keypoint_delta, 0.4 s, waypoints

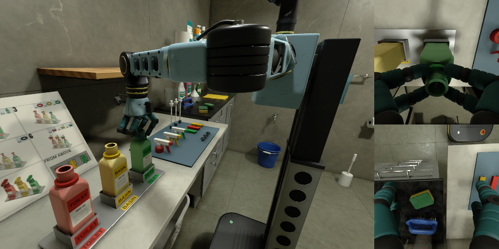R 237 121 1151, 0 100 0, -43 0 -90, 112, tips 19 -66 131, 19 66 131, -19 66 131, -19 -66 131. L -140 230 496, 1 100 0, 40 0 92, 16, tips 19 16 108, 19 -16 108, -19 -16 109, -19 16 109. Base. Camera 376, 1 34 94, 100 -4 0

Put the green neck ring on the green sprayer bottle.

R500500500500500500500500500 L501505500493500486505500514t500497498i500505497m500506496r500495497
